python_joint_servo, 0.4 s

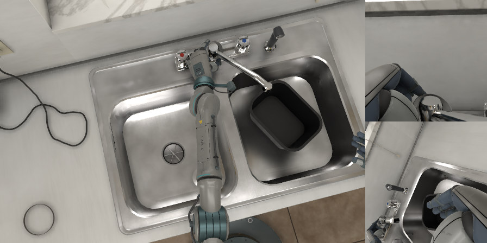R joints 144 107 89 134 70 97 -73, 411 -291 254, 66 73 -18, 48 -60 -64, 93, tips 15 -10 122, 21 103 119, 4 105 123, -13 105 119, -28 101 98. L joints 103 -17 0 25 42 -3 4, 852 -67 60, 51 -58 -63, -86 -28 -43, 29, tips 16 -11 122, 15 -78 123, 7 -32 76, -8 -29 69, -16 -30 60. Torso joints 696. Camera 432 169 1133, 20 -6 -98, -31 -95 0
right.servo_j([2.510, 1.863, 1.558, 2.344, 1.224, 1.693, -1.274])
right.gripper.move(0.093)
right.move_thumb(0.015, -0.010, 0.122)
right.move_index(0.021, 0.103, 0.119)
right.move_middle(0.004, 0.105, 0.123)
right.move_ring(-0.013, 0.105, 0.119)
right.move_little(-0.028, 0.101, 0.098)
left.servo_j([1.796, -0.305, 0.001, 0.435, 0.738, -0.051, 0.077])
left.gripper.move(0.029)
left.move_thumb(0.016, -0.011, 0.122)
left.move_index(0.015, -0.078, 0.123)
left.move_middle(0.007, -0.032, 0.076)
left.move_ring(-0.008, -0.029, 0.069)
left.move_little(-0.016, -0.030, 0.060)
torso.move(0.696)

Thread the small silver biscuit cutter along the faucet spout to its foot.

left.servo_j([1.785, -0.329, -0.105, 0.413, 0.783, -0.084, 0.173])
left.gripper.move(0.014)
left.move_thumb(0.015, -0.024, 0.120)
left.move_index(0.016, -0.067, 0.122)
left.move_middle(0.007, -0.032, 0.070)
left.move_ring(-0.008, -0.028, 0.065)
left.move_little(-0.016, -0.031, 0.058)
